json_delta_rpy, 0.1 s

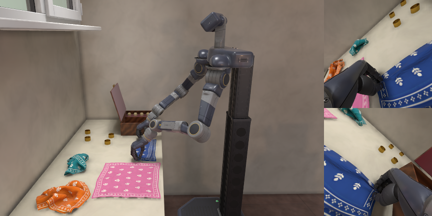R 506 -148 816, 0 0 -100, 100 0 0, 7, tips 15 33 124, 21 56 126, 4 54 125, -12 57 121, -28 54 109. L 515 127 816, 0 0 -100, -100 0 0, 1, tips 15 -37 125, 21 -53 126, 4 -53 126, -12 -50 122, -28 -55 110. Base. Camera 392 1490 1542, -2 -96 -29, -100 2 0

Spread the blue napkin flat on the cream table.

{"right": {"grip": 0.00, "thumb": {"thumb_x": 0.2, "thumb_y": 1.0, "thumb_z": -0.1}, "index": {"index_x": 0.0, "index_y": -1.7, "index_z": 0.2}, "middle": {"middle_x": 0.0, "middle_y": -1.3, "middle_z": 0.1}, "ring": {"ring_x": 0.0, "ring_y": -1.2, "ring_z": 0.0}, "little": {"little_x": 0.0, "little_y": -1.3, "little_z": 0.0}}, "left": {"grip": 0.00, "middle": {"middle_x": 0.0, "middle_y": 1.7, "middle_z": 0.1}, "little": {"little_x": -0.1, "little_y": 1.3, "little_z": -0.5}}}
